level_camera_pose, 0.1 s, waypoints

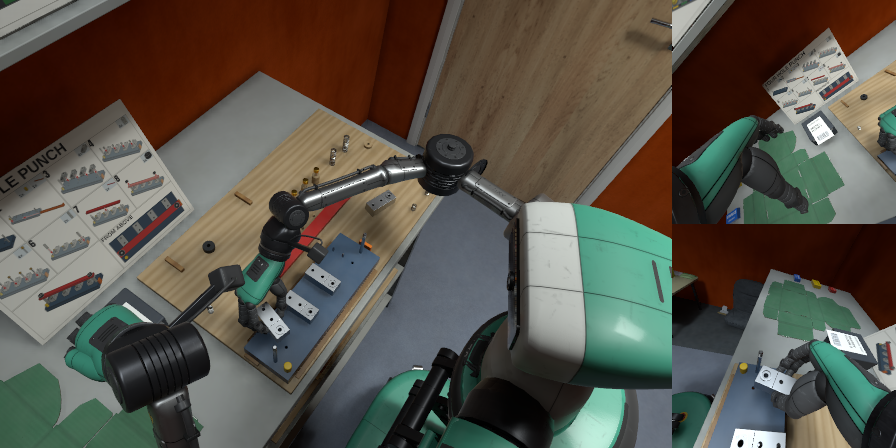R -51 867 358, 22 94 -26, -76 0 -65, 25, tips 15 26 124, 23 66 126, 6 66 125, -10 43 56, -22 42 51. L -188 593 192, 0 100 0, 83 0 -56, 96, tips 15 12 123, 21 -106 124, 4 -106 125, -13 -107 122, -28 -104 102. Base. Camera 1813, 7 83 56, 100 -8 0
R487717339522594474424500435025t500500500i500500500m500500500r500500500l500500500 L453648298500600500583500444096t500500500i500500500m500500500r500500500l500500500 B500500500

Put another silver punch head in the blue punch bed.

R489722336528594480444499417011t502521493i499488497m500489496l501499501 B501501501
